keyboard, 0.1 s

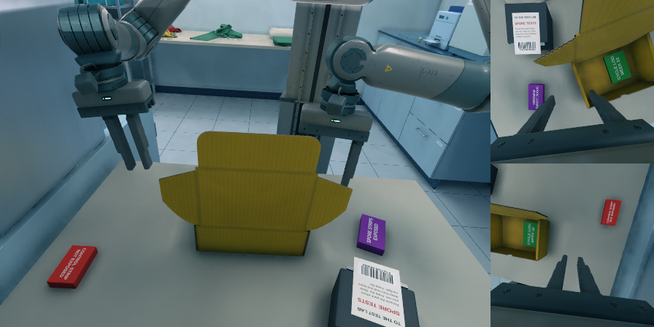R -215 327 489, 14 99 0, -99 14 4, 26. L 178 356 472, -3 99 -11, -97 0 24, 87. Base. Camera 488, 2 55 84, 100 -4 0

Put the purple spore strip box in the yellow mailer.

L> d23 f7 s3 e2
